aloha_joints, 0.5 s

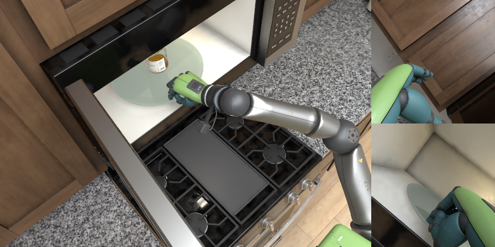R joints 125 13 -85 62 -104 53 -142, 682 51 575, 54 24 -80, 73 33 59, 0, tips 21 44 80, 17 49 125, 6 44 74, -10 40 66, -22 39 60. L joints 27 58 65 142 69 -89 109, 296 417 544, 84 -52 17, -49 -86 -16, 96, tips 15 12 123, 21 -106 124, 4 -106 125, -13 -107 122, -28 -104 102. Camera 115 267 1328, 51 -22 -83, -52 -85 -9
[0.464, 1.008, 1.128, 2.472, 1.206, -1.554, 1.901, 1.00, 0.015, 0.012, 0.123, 0.021, -0.106, 0.124, 0.004, -0.106, 0.125, -0.013, -0.107, 0.122, -0.028, -0.104, 0.102, 2.183, 0.220, -1.491, 1.088, -1.822, 0.927, -2.475, 0.00, 0.021, 0.044, 0.080, 0.017, 0.049, 0.125, 0.006, 0.044, 0.074, -0.010, 0.040, 0.066, -0.022, 0.039, 0.060]

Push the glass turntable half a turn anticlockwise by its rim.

[0.463, 1.009, 1.127, 2.472, 1.204, -1.554, 1.902, 1.00, 0.015, 0.012, 0.123, 0.021, -0.106, 0.124, 0.004, -0.106, 0.125, -0.013, -0.107, 0.122, -0.028, -0.104, 0.102, 2.191, 0.367, -1.525, 1.153, -1.860, 0.979, -2.454, 0.00, 0.022, 0.045, 0.080, 0.017, 0.045, 0.124, 0.006, 0.043, 0.075, -0.010, 0.040, 0.066, -0.022, 0.039, 0.060]
